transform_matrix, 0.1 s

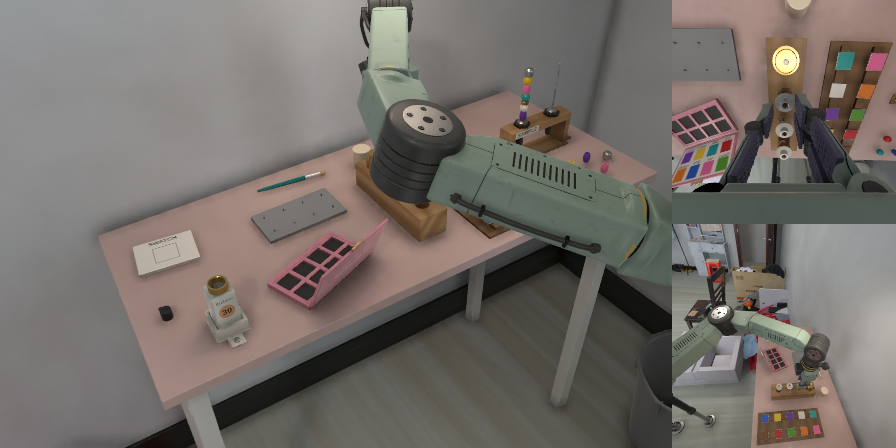R 784 57 129, 0 1 -100, -3 -100 -1, 27. Base. Camera -4 620 728, 68 -38 -63, -53 -85 -7
matrix: 1.000 -0.029 0.000 0.784 -0.029 -1.000 0.007 0.057 0.000 -0.007 -1.000 0.129; gripper: 0.027
base: 0.000 0.000 0.000

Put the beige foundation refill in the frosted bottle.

matrix: 1.000 -0.029 0.000 0.785 -0.029 -1.000 0.006 0.057 0.000 -0.006 -1.000 0.114
